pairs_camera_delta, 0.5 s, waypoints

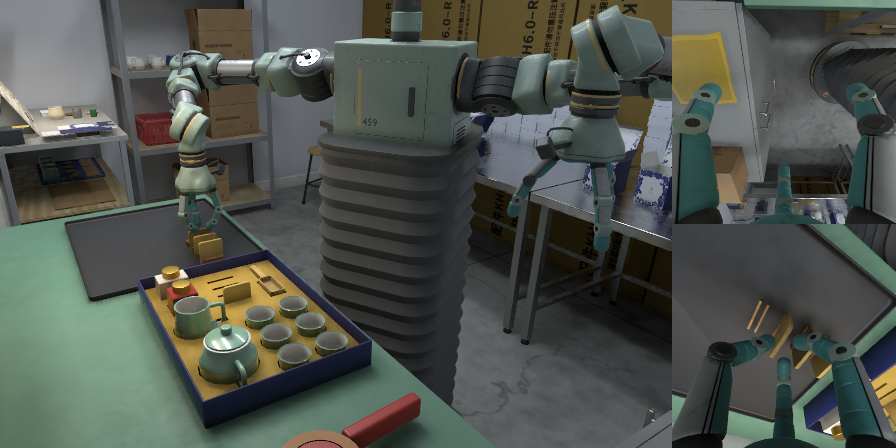R -331 0 1271, 0 93 38, 52 33 -79, 25, tips 0 -21 146, 18 10 146, -18 10 146. L 342 -8 755, 0 93 38, -88 -18 43, 142, tips 0 82 147, 71 -41 147, -71 -41 147. Base. Camera 1456, 0 -93 -38

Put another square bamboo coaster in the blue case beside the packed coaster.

R: position x=+0 y=+21 z=+8 rotation rx=+0.0 ry=+0.0 rz=+0.0 grip=+1 thumb thumb_x=+0 thumb_y=+0 thumb_z=+0 index index_x=+0 index_y=+0 index_z=+0 middle middle_x=+0 middle_y=+1 middle_z=+0 | L: position x=+0 y=+0 z=+0 | base forward=+0 left=+0 turn_left=+0.0
